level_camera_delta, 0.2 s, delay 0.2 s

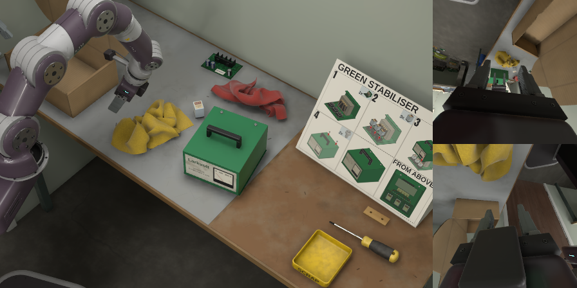R -283 1311 1297, -48 87 13, -26 1 -97, 54. L -595 1162 1369, 48 88 -5, 28 -10 96, 60. Base. Camera 2313, 0 76 65, 100 0 0

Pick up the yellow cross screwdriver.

R500485500 L500485500
